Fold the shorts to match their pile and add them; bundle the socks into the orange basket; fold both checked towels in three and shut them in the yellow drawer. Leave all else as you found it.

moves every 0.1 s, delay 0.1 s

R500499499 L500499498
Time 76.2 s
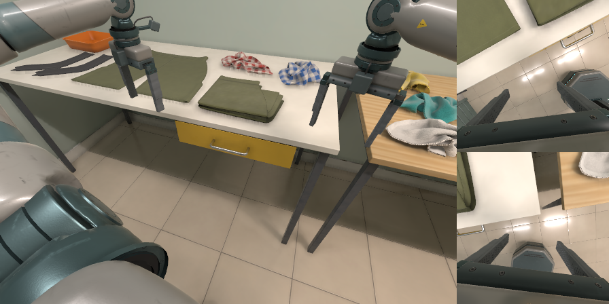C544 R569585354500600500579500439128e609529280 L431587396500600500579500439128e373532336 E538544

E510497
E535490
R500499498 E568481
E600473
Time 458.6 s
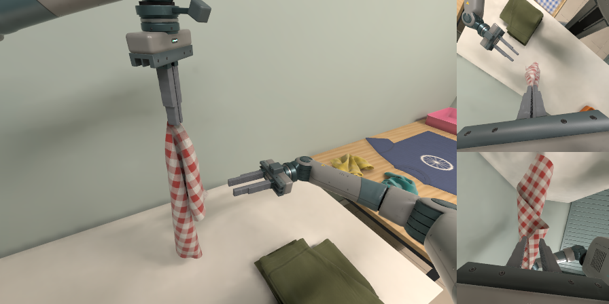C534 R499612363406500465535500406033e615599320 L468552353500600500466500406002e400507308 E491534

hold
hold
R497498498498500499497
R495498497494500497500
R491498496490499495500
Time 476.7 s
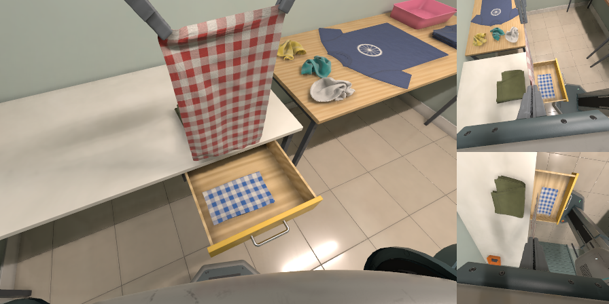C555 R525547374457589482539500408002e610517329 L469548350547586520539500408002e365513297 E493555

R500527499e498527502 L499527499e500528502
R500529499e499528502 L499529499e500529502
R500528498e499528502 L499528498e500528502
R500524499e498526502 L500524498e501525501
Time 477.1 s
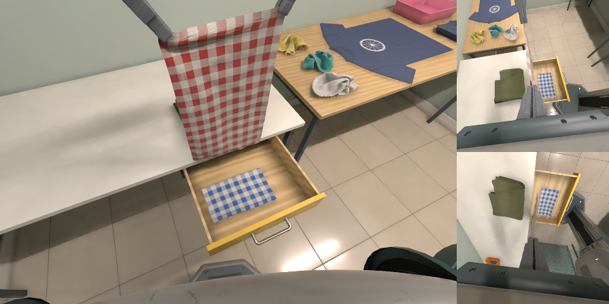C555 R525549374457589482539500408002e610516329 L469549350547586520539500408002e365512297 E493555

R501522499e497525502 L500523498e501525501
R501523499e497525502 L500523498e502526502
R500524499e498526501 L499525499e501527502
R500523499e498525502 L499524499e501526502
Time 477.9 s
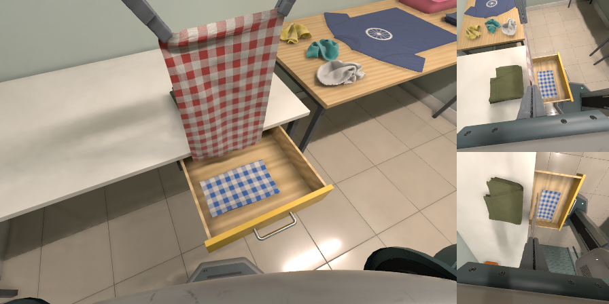C555 R525549374457588482539500408002e611517329 L469549350547586520539500408002e365513297 E493555

R501523499e498525502 L500524499e501526502
R501522499e497525502 L499523499e501525502
R500521499e497524502 L499521499e501524501
R500519499e496522501 L499518498e502522501
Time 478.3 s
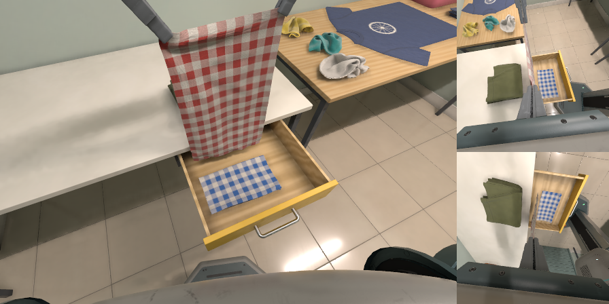C555 R525549374457588482539500408002e611516329 L469550350547586520539500408002e365512297 E493555

R500513499e496517501 L499513498e502518501
hold
hold
hold
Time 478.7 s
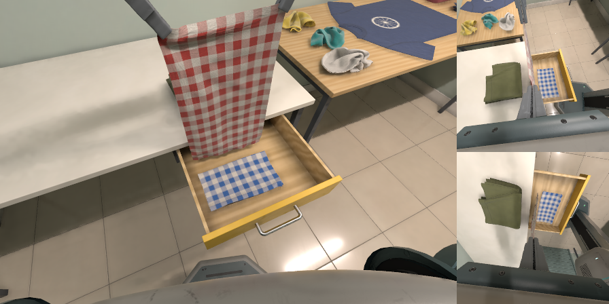C555 R525547374457588482539500408002e610516329 L469548350547586520539500408002e365512297 E493555

hold
hold
hold
R501503495 L501503496499500501500
R502507491500500500500 L503507492499500503500
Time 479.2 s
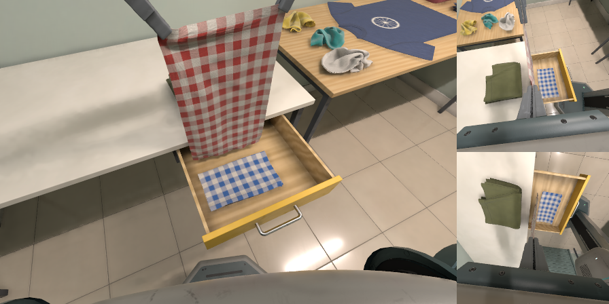C555 R525547374457588482539500408002e610517329 L469548350547586520539500408002e365513297 E493555

R504511485 L505511486499500504500
R507513480 L508513481498500505500
R510513474 L510514474497500504500
R512512469 L512513469497500503500
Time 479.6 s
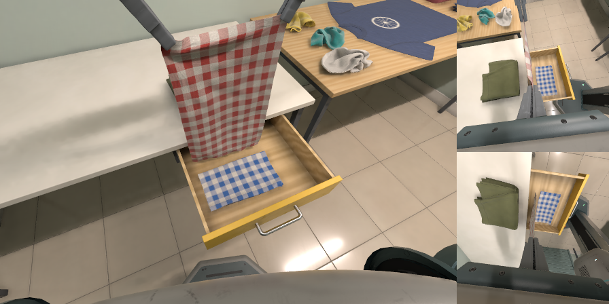C555 R527551369457588482539500408002e614519327 L471552345543588518539500408002e366512297 E493555

R514511466 L513511465496501503500e506494502
R514510465 L513510464495502503500e508493503
R514510466 L513510465494502503500e509494505
R514510467 L512511466494502502500e508497506
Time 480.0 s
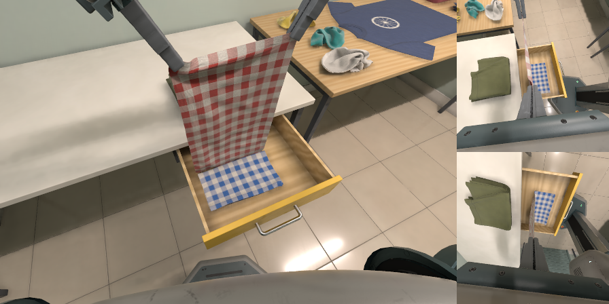C555 R531555358457588482539500408002e623522322 L475556334540591514538497408002e368509298 E493555

R513513468 L512513468495502502500e507498506
R513515469 L511515469496502501500e507499506
R512517470 L511517470496501501500
R512519471 L510519470497501501500
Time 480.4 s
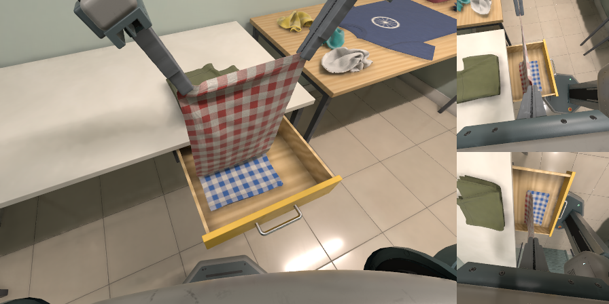C555 R536560348457588482539500408002e631525315 L480561323539592508536493407002e371508300 E493555

R511521472 L510522471497501501500
R511523473 L510524472497501501500
R511525474e518511481 L510525473497501501500
R511527475 L509527474497501501500
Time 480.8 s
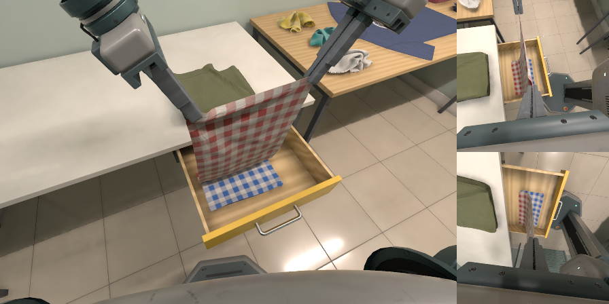C555 R540569338457588482539500408002e639531307 L484570313538592505535490407002e374509303 E493555

R510526476 L508527475497501501500
R508525479 L506525478497501501500e512504510
R506521483 L505521483
R505516488 L503517487498500501500
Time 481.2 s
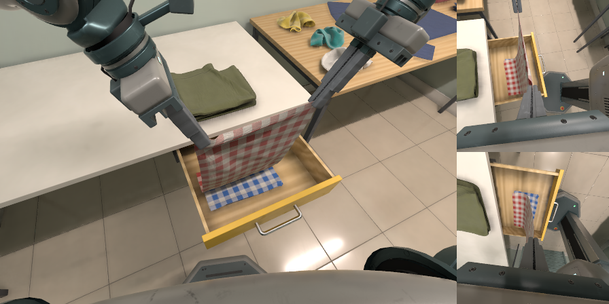C555 R543578330457588481539500408002e644534302 L487578306537593502535488407002e377510307 E493555

R503509493 L501510492
hold
hold
hold
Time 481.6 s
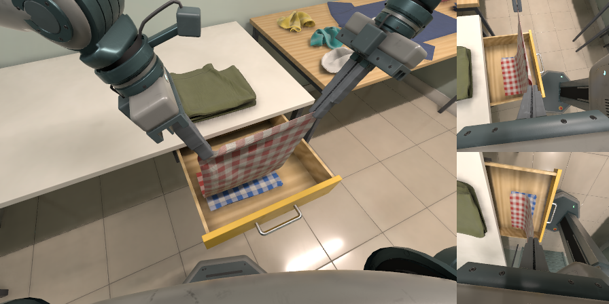C555 R544580329457588481539500408002e646536300 L487581304537593501535487407002e378510308 E493555

hold
hold
hold
hold
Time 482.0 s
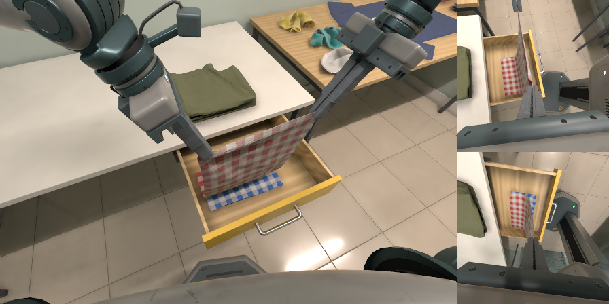C555 R544580329457588481539500408002e646536300 L488581304537593501535487407002e378510308 E493555

hold
hold
hold
hold
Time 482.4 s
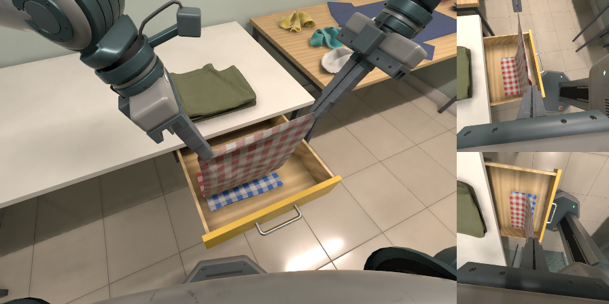C555 R544580329457588481539500408002e646536300 L488581304537593501535487407002e378510308 E493555

hold
hold
R499503501 L497504500
R497509502 L495510502500500501500
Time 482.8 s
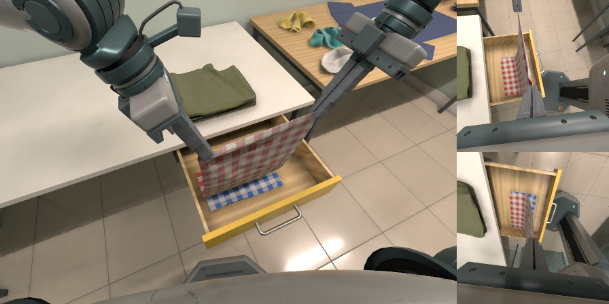C555 R544580329457588481539500408002e646536301 L487581304537593501535487407002e378511308 E493555

R494516505 L493517504501500501500
R492520508 L491521508
R491523512 L490524512502499501500
R490525516501500500500 L489525516503499500500
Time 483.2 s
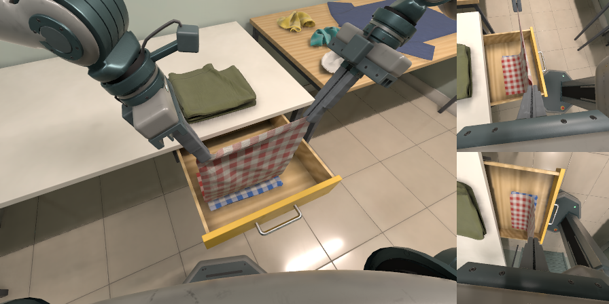C555 R541587331457588481539499408002e644538303 L485588307536593502535488407002e377515309 E493555

R490525520 L489525520504498500500
R490524524 L488525524505498499500
R489523526e486505519 L488524527505498499500
R489523527 L487523528505499499500
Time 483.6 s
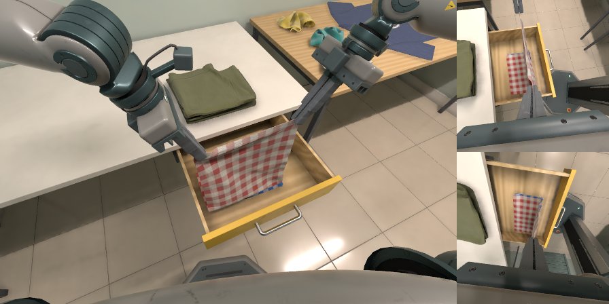C555 R539594338457588481540500408002e641541307 L482596313537593507536492407002e374521309 E493555

R489522527 L487523527504499499500e488520496
R489522526 L488522527504499499500
R489523526 L488523526504498499500
R489523525 L488523525503499499500
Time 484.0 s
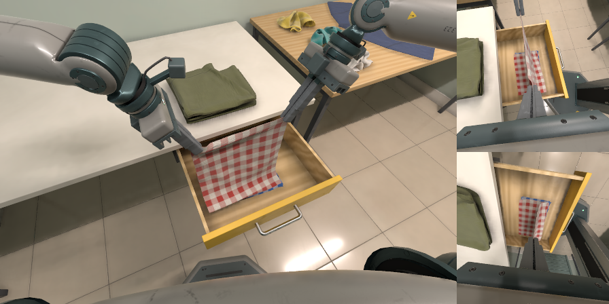C555 R534603348457588481539500408002e635543315 L478604324539591512537496407002e369530307 E493555

R489523525 L488524526503499499500
R489523524 L488523526502499499500
R489523524 L488523526502499499500
R489522524 L488523525502499498500
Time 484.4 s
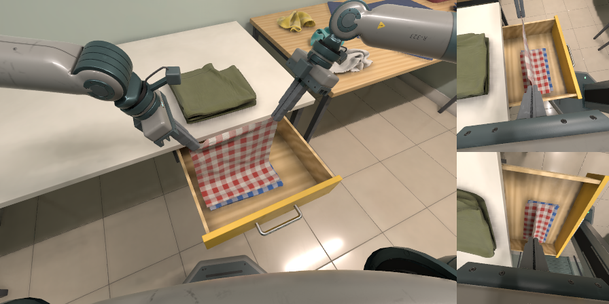C555 R531612357457588481540500408002e630547321 L475613333540591514538497408002e366537306 E493555

R490522524 L488523525502499498500
R490522524e481510518 L488523525502499498500e495516497
R490521523e481508516 L489521523502499499500e496514498
R491518521 L490518521502499499500e498511499
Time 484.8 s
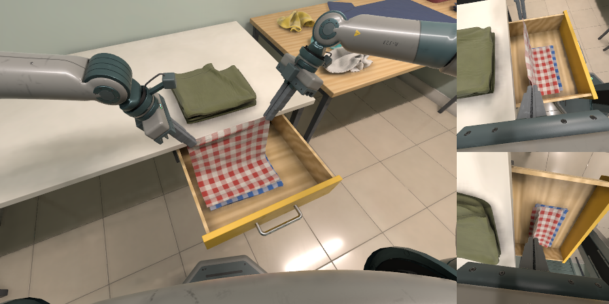C555 R528619364457588481540499408002e625550325 L471620340542589516538498408002e364543305 E493555

R492514517 L492515517e497511499
R495510512 L494511513502499500500
R497506506
R499502502 L499502502501500500500
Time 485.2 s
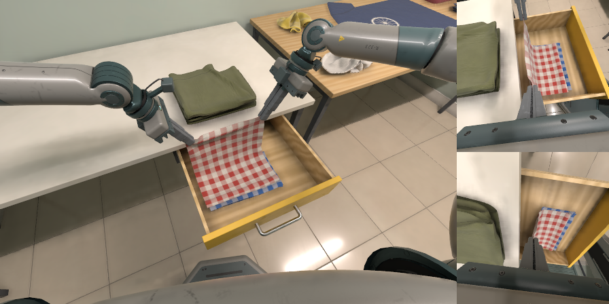C555 R525625370457588481539500408002e619553329 L469626347542589518539500408002e363547304 E493555

hold
hold
hold
hold
